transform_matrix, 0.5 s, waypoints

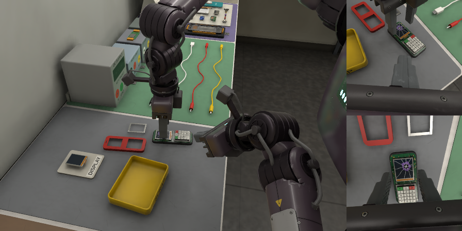R 413 -265 43, 0 0 -100, -4 -100 0, 43. L 322 -186 87, 53 -55 -64, -72 -69 0, 0. Base. Camera 376 280 544, 2 -76 -65, -100 -4 1
right matrix: 0.999 -0.036 -0.003 0.413 -0.036 -0.999 0.000 -0.265 -0.003 0.000 -1.000 0.043; gripper: 0.043
left matrix: 0.443 -0.724 0.529 0.322 -0.466 -0.690 -0.554 -0.186 0.766 -0.001 -0.643 0.087; gripper: 0.000
base: 0.000 0.000 0.000

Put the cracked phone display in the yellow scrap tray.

right matrix: 1.000 -0.030 -0.002 0.415 -0.030 -1.000 0.001 -0.266 -0.002 -0.001 -1.000 0.024
left matrix: 0.439 -0.728 0.527 0.322 -0.468 -0.686 -0.557 -0.186 0.767 -0.002 -0.642 0.087
base: -0.001 0.000 0.000
